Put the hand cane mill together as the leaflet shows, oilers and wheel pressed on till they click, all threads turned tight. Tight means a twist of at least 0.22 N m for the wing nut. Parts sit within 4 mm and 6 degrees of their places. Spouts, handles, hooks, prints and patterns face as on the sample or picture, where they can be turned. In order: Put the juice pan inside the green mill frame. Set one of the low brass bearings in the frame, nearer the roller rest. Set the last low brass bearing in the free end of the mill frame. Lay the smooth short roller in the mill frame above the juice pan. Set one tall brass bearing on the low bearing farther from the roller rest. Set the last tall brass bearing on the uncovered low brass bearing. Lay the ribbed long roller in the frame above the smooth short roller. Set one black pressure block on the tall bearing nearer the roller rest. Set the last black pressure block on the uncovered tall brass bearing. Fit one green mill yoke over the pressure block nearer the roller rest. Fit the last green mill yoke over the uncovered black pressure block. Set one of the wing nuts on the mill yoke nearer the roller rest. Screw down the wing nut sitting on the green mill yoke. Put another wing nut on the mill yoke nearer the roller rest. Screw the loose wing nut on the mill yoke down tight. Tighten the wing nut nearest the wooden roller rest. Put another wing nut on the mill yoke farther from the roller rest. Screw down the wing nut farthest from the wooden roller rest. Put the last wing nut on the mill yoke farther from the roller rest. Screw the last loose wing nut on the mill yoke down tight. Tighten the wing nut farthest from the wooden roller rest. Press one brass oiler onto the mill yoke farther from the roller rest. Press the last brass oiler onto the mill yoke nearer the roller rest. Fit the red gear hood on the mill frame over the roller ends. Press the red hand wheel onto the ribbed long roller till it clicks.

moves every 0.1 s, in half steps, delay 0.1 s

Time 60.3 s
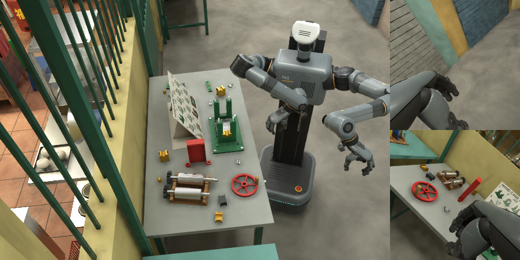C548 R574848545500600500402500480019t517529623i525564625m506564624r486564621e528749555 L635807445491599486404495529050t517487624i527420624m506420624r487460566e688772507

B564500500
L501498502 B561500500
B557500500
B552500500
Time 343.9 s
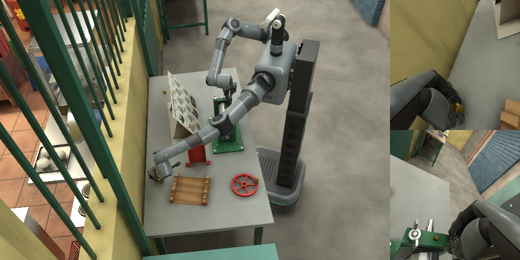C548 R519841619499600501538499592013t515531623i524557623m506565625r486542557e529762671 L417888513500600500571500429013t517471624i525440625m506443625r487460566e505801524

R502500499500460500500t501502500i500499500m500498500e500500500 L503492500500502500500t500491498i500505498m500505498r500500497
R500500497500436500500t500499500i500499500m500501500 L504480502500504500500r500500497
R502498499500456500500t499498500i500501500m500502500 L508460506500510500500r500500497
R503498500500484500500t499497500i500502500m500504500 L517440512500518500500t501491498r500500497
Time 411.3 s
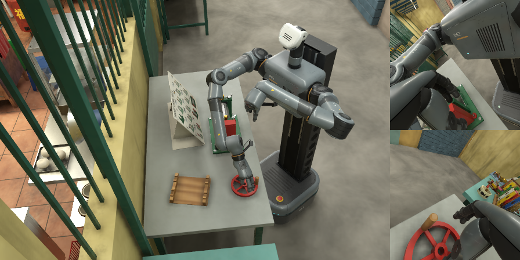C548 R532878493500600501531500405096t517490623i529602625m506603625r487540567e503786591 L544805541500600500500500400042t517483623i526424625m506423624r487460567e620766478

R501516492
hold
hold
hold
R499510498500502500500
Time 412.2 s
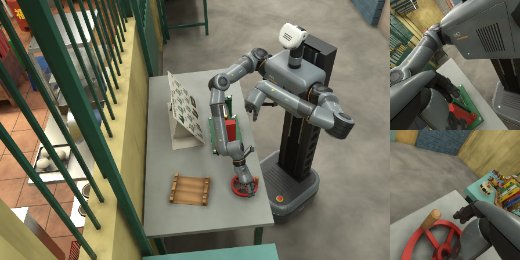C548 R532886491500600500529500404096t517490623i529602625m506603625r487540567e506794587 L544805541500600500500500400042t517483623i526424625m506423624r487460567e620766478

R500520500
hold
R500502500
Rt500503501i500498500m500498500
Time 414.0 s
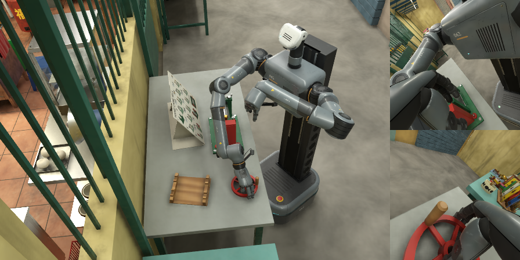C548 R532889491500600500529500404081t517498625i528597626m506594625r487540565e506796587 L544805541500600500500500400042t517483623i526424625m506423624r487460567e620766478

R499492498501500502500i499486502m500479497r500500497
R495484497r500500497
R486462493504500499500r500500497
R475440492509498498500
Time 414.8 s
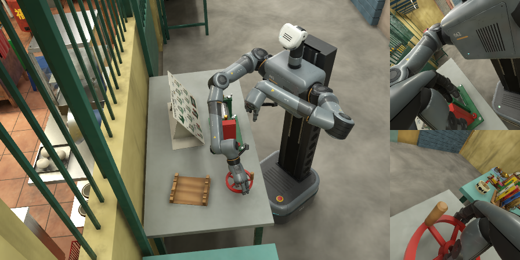C548 R522871489500600506531505405079t517499625i528596626m506594625r487541558e504786590 L544805541500600500500500400042t517483623i526424625m506423624r487460567e620766478

R442414537494498502500
R444420548492496506500
R447426559488490510500
R450430569485486513500
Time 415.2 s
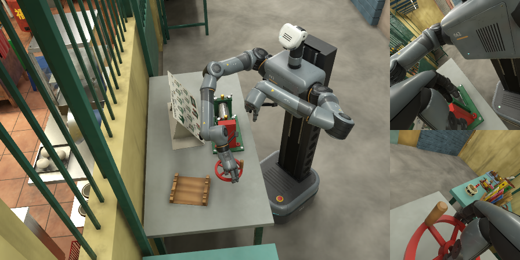C548 R511855496498600501532502405079t517499625i528596626m506594625r487542557e498779601 L544805541500600500500500400042t517483623i526424625m506423624r487460567e620766478

R454438579484482515500
R456444585483480517500
R457452589483478517500
R459456595483478517500
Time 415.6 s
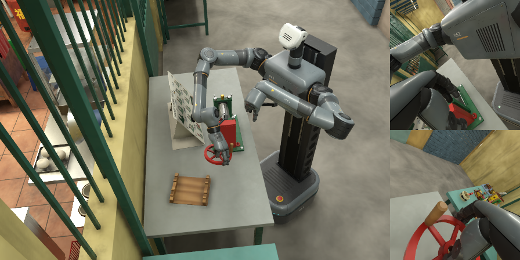C548 R499840514486598485546493412079t517499625i528596626m506594625r487542557e491773630 L544805541500600500500500400042t517483623i526424625m506423624r487460567e620766478

R462462599481478518500
R464466602481480518500
R467470605481480518500t500529501r500501499
R471474607481478518500
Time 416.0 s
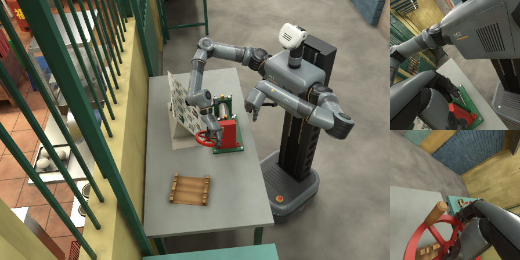C548 R491832532478593470559488420079t518499625i528596626m506594625r487542557e492776650 L544805541500600500500500400042t517483623i526424625m506423624r487460567e620766478

R473478610480478519500
R475482608478480518500
R478486609478482518500
R479490610480482519500
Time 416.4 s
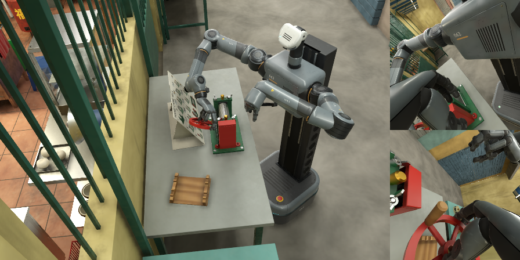C548 R485827555472583451572485433079t518499625i528596626m506594625r486543556e503779675 L544805541500600500500500400042t517483623i526424625m506423624r487460567e620766478

R483492612480480519500
R485496611480480519500
R486500612480480519500
R489502613480480519500
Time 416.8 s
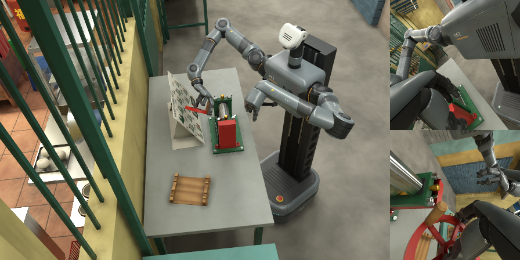C548 R480824581469567433584487448079t518499625i528596626m506594625r486543556e525769693 L544805541500600500500500400042t517483623i526424625m506423624r487460567e620766478

R492506613482480520500
R494510613482480520500e547486516
R502516612481480518500
R506520611481480518500
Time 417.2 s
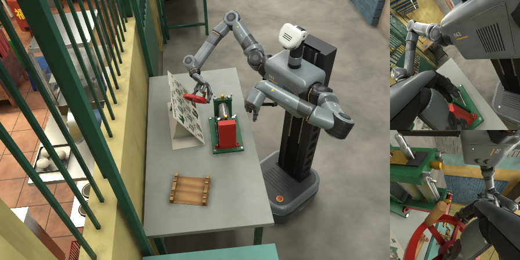C548 R479825602471553421592492461079t518499625i528596626m506594625r486543556e534765696 L544805541500600500500500400042t517483623i526424625m506423624r487460567e620766478

R510524610481480518500
R518530607482478520500t499528501i500488502m500479498
R528538601482480520500 L502500499
R538544593482480520500
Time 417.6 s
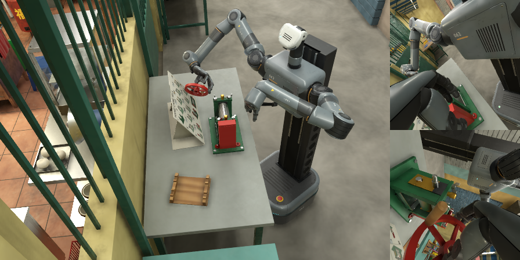C548 R482830628478535409597503477080t518499625i528596626m506594625r486543556e539764697 L544805541500600500500500400042t517483623i526424625m506423624r487460567e620766478

R549552582484480521500
R559558568484482521500i500486502
R569564550486482521500
R577566530486480521500
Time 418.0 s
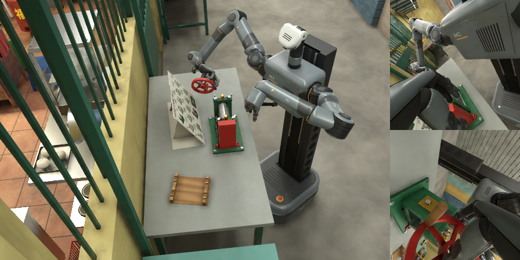C548 R493841644486519403598516489080t518499625i528596627m506593625r486543556e539764697 L544805541500600500500500400042t517483623i526424625m506423624r487460567e620766478

R579564511484478518500
R576562495483480517500
R564550484485482513500t498528501i500488502
R549536478487484506500
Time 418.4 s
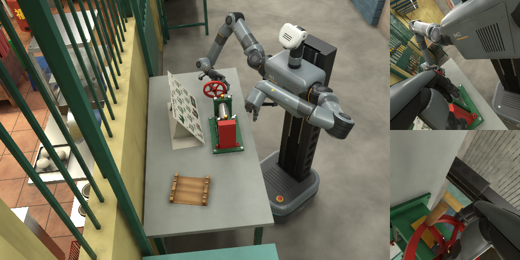C548 R508853646497507400596528500080t518499625i528596627m506593625r486543556e535767697 L544805541500600500500500400042t517483623i526424625m506423624r487460567e620766478

R528520480493490504500i500487502
R514510486497496503500
R506502492498498501500
hold
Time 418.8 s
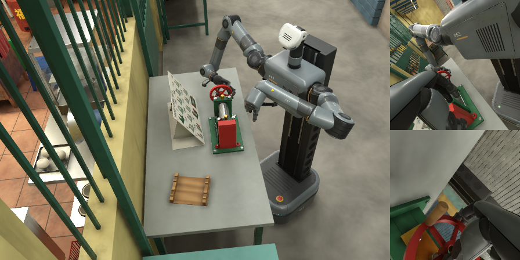C548 R516858642505500400595531505080t517499625i528596626m506594625r486543556e531770697 L544805541500600500500500400042t517483623i526424625m506423624r487460567e620766478

R500498500
hold
hold
R501498494
R500498490
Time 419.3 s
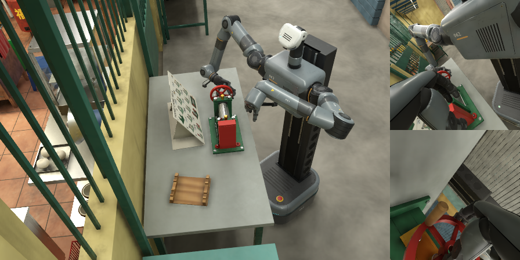C548 R516858641506500400595531505080t517499625i528596627m506594625r486543556e531770696 L544805541500600500500500400042t517483623i526424625m506423624r487460567e620766478

R498496488
R498496488500498500500
R498496488
R500498487500500500500
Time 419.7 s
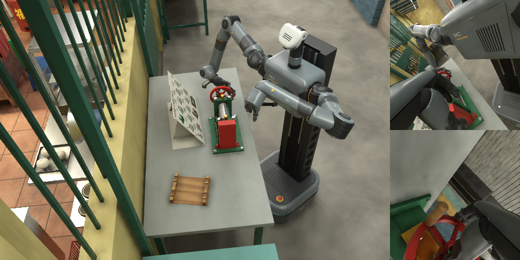C548 R516858639506500400595530506080t517499625i528596627m506594625r486543556e530771696 L544805541500600500500500400042t517483623i526424625m506423624r487460567e620766478

R500498487
R500498490500500500500
R500498490t498527501i500487502
R501498489i500487502
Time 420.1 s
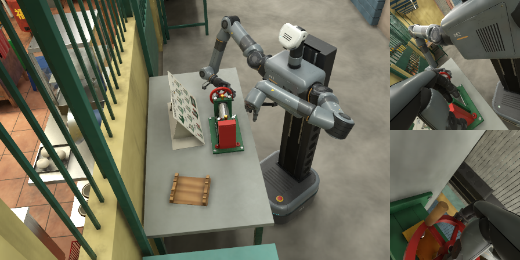C548 R515858637506500400595530506080t517499625i528596627m506594625r486543556e530771696 L544805541500600500500500400042t517483623i526424625m506423624r487460567e620766478

R501498489500500500500i500487502
R501498489
R501498489
R501498489
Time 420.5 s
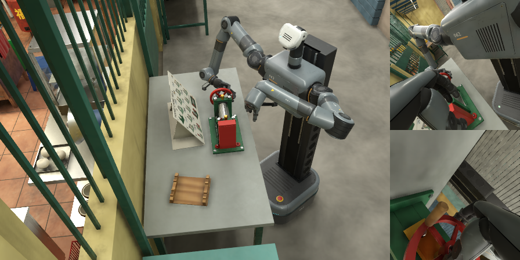C548 R515858634506500400595530506080t516499625i528596627m506594625r486543556e529771696 L544805541500600500500500400042t517483623i526424625m506423624r487460567e620766478

R501498489
R501498489
R502498490
R502498490
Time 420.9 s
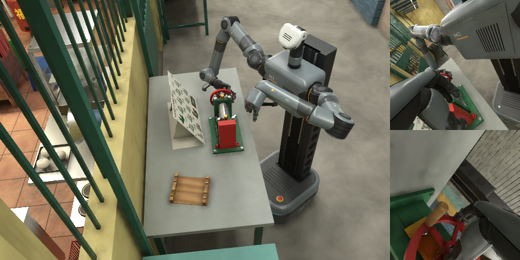C548 R516858632506500400595530506080t516498625i528596627m506594625r486543556e529771696 L544805541500600500500500400042t517483623i526424625m506423624r487460567e620766478

R501498492
R500498497t500527501i500487502
hold
hold
hold
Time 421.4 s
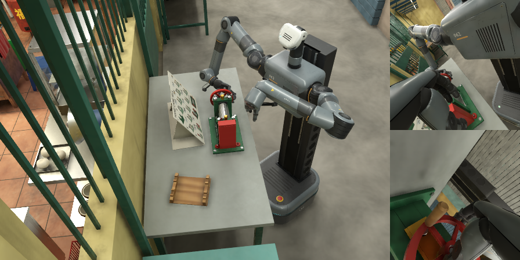C548 R516858632506500400595530506080t516499625i528596627m506594625r486543556e529771696 L544805541500600500500500400042t517483623i526424625m506423624r487460567e620766478

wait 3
R501498494t503546497i499477502m500470495r500500501
R500498487t503551494i498474501m500468494
R500498482t503552494i498474501
R501496479t504552494i499475501m500468494
R501496473i499476501
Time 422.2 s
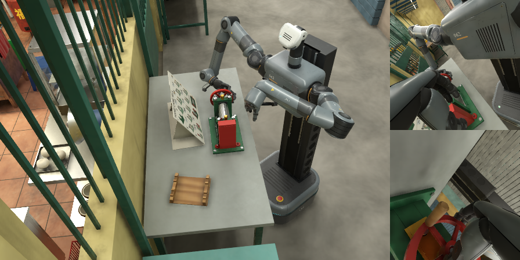C548 R516858632506500400595530506078t516499625i528594627m506593625r486543557e529771696 L544805541500600500500500400042t517483623i526424625m506423624r487460567e620766478

R503496472
R503496472t504557491i498476501m500471494r500500499
R502496467
R502496467 L502502490
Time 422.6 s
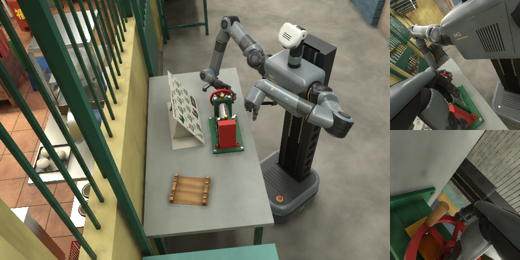C548 R516858631505500400595530505078t515499625i528594627m506593625r486543556e529771696 L544804542500600499500499400042t517483623i526424625m506423624r487460567e619766478

hold
hold
hold
R502496470
R501496476
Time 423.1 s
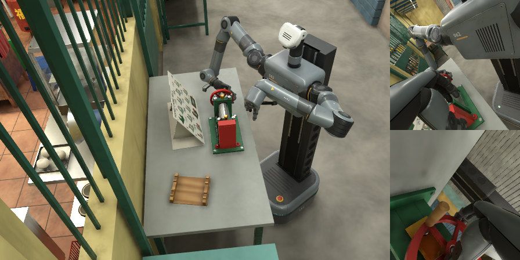C548 R516858631505500400595529505078t515500625i528594627m506594625r486543556e529771696 L544804542500600499500499400042t517483623i526424625m506423624r487460567e620766478

R503496482
R503496487
R502496493
R500496497
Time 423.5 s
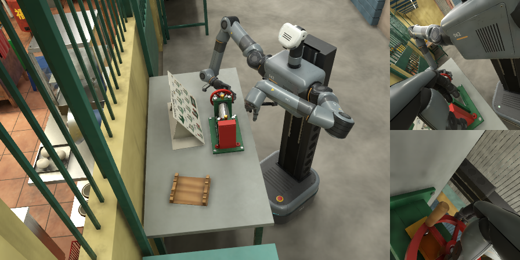C548 R516858631506500400595529506078t515500625i528594627m506594625r486543556e529771696 L544805541500600500501500400042t517483623i526424625m506423624r487460567e620766478

R500496503 L500500497
R501498507
R500498513 L498500501
R500498513
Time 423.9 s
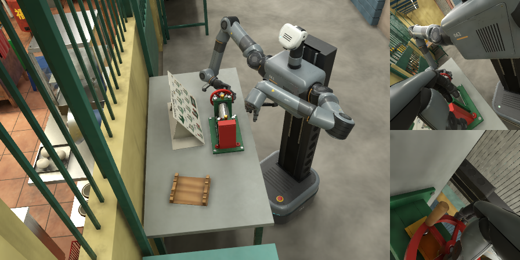C548 R515858632506499400595529506078t516500625i528595627m506594625r486543556e529771696 L544805540500600500501500400042t517483623i526424625m506423624r487460567e620766478

hold
hold
hold
R501498502 B500500500
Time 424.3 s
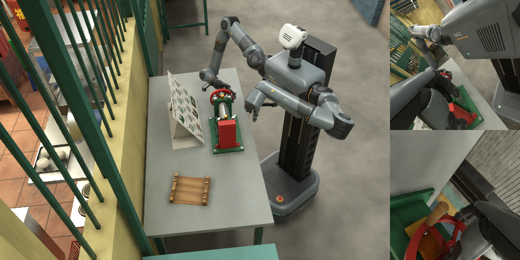C548 R515858632507499400595529506078t516500625i528595627m506594625r486543556e529771696 L544805540500600500501500400042t517483623i526424625m506423624r487460567e620766478

hold
Rt502556491i498475501
hold
R502498499
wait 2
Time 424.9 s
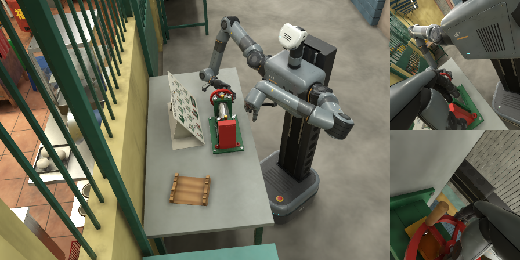C548 R515858632507500400595529506078t516500625i528595627m506594625r486543556e529771696 L544805541500600500501500400042t517483623i526424625m506423624r487460567e620766478

hold
Rt502551494i499478502m500473496
Rt500523501i500490502m500487500
Rt500499500i500499500m500500501
Rt500499500i500499500m500501500
Rt500499500i500499500
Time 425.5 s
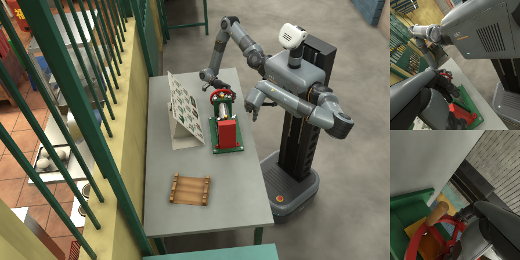C548 R516858632507500400595529507081t516499625i528598626m506595625r486543556e529771696 L544805541500600500501500400042t517483623i526424625m506423624r487460567e620766478

R499500498t499500500i500501500m500502499
Rt499499500i500502500m500504500
Rm500503500
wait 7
Rt500501500
hold
hold
hold
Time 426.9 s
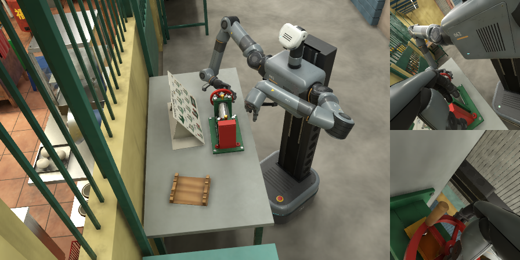C548 R516858632507500400595530506087t516495624i528599626m506599625r486543556e529771696 L544805541500600500501500400042t517483623i526424625m506423624r487460567e620766478

hold
hold
Ri500501499
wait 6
Ri500502499
Ri500503498
Ri500503498
Ri500504498
Ri500504498
Ri500504498
Ri500505498
hold
Ri501505498
Ri501505498
Ri501505498
hold
Ri501505498
hold
hold
Ri500499500
Ri500498501
Ri500498501
hold
hold
hold
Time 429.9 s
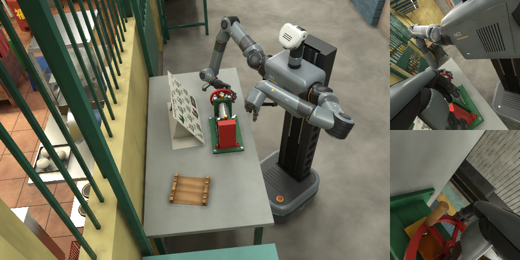C548 R516858632507500400595530506087t516495624i528599626m506599625r486543556e529771696 L544805541500600500501500400042t517483623i526424625m506423624r487460567e620766478

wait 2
R499500506
R500500516
R497498528
R498498538
R498494551t500498500i500504499m500505500r500498504
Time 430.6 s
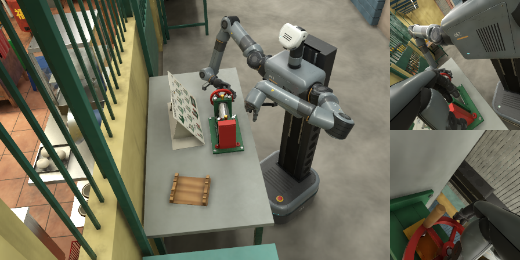C548 R515858637507500400595530506087t516495624i528598626m506599625r486543556e530770696 L544805541500600500501500400042t517483623i526424625m506423624r487460567e620766478

R498490564t501496499r500497506
R496484578t501496499i500504499r500498508
R496478586t501497499i500502499
R496476586r500500504
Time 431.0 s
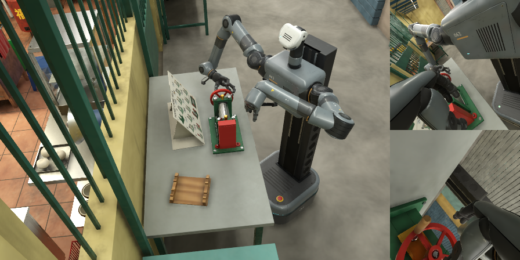C548 R515856649507500400595530506094t517492623i529602625m506604625r487540562e531769696 L544805541500600500501500400042t517483623i526424625m506423624r487460567e620766478

R496478581t500499500i500502500
R498484564t500499500r500500502
R499488542
R498494523
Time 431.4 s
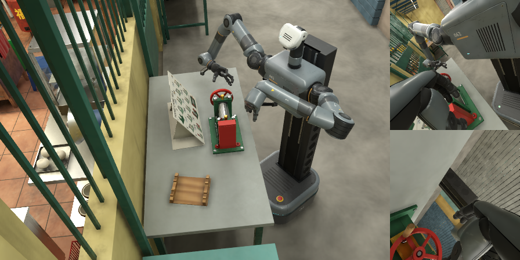C548 R514851666506500400595530506096t517490623i529602625m506604625r487540566e533767696 L544805541500600500501500400042t517483623i526424625m506423624r487460567e620766478

hold
hold
hold
hold
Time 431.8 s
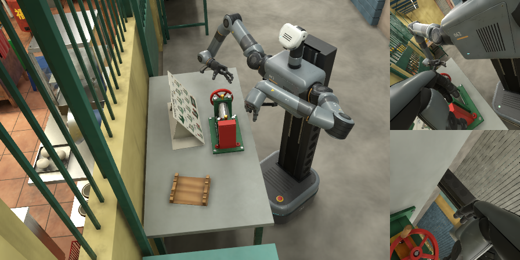C548 R513850669507500400595530506096t517490623i529603624m506604625r487540567e532768696 L544805541500600500501500400042t517483623i526424625m506423624r487460567e620766478

hold
hold
hold
hold
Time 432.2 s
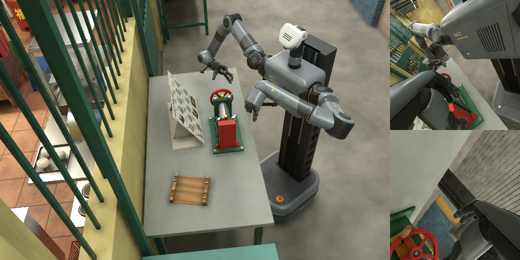C548 R513850669507500400595530506096t517490623i529603624m506604625r487540567e532768696 L544805541500600500501500400042t517483623i526424625m506423624r487460567e620766478

hold
hold
hold
hold
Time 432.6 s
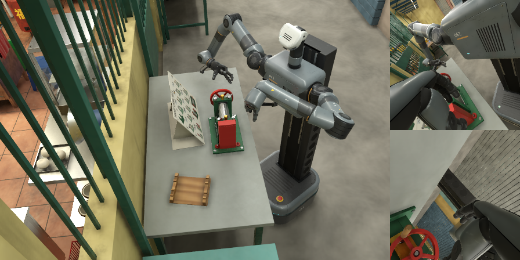C548 R513850669507500400595530506096t517490623i529603624m506604625r487540567e532768696 L544805541500600500501500400042t517483623i526424625m506423624r487460567e620766478

done
